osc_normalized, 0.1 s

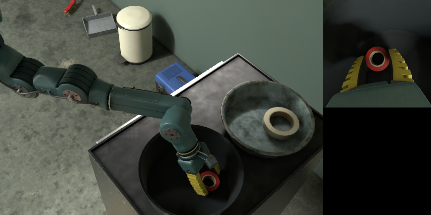R 325 -618 19, 18 -50 -85, -94 -33 0, 57. Base. Camera -74 -879 986, 38 46 -80, 77 -63 1

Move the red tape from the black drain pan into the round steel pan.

[-0.010, 0.006, 0.045, 0.000, 0.000, 0.000, 0.15, 0.000, 0.000, 0.000]
